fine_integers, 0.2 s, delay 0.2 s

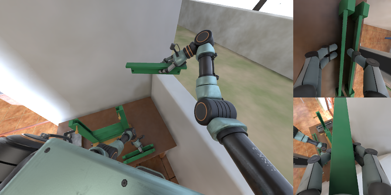R 620 87 649, -15 73 -66, 98 21 1, 14, tips 0 -15 145, 12 16 146, -12 16 146. L 312 129 13, -20 -42 -88, -70 -57 43, 24, tips 0 21 146, 12 -20 147, -12 -20 147. Base. Head 17 50. Camera 129 23 980, 61 19 -77, 29 -96 0
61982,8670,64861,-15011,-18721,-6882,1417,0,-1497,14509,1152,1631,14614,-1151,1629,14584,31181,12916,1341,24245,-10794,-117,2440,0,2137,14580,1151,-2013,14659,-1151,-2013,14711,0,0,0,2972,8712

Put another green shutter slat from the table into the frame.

61918,8667,64941,-15001,-18714,-6890,0,0,481,13532,1151,-104,13878,-1151,121,14003,31152,12934,1367,24250,-10801,-122,1282,0,1495,14580,1151,-1563,14659,-1151,-1463,14711,-13,12,-1,2963,8713
